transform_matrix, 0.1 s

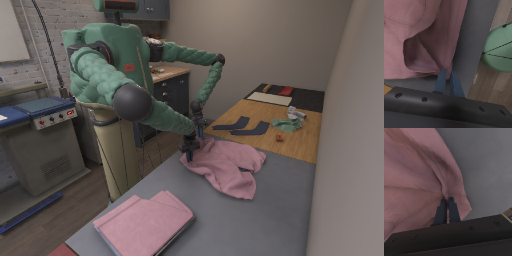R 527 -14 15, 0 0 -100, -55 -84 0, 7. L 464 229 38, 26 -17 -95, -97 0 -26, 11. Base. Camera 1043 -835 709, -46 76 -45, 85 52 0
right matrix: 0.837 -0.548 -0.001 0.527 -0.548 -0.837 0.000 -0.014 -0.001 0.001 -1.000 0.015; gripper: 0.007
left matrix: -0.041 -0.966 0.256 0.464 -0.985 -0.005 -0.175 0.229 0.170 -0.259 -0.951 0.038; gripper: 0.011
base: 0.000 0.000 0.000

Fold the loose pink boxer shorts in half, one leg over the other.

right matrix: 0.836 -0.549 -0.001 0.527 -0.549 -0.836 0.000 -0.015 -0.001 0.001 -1.000 0.013
left matrix: -0.041 -0.966 0.255 0.463 -0.985 -0.004 -0.174 0.234 0.169 -0.259 -0.951 0.038; gripper: 0.005
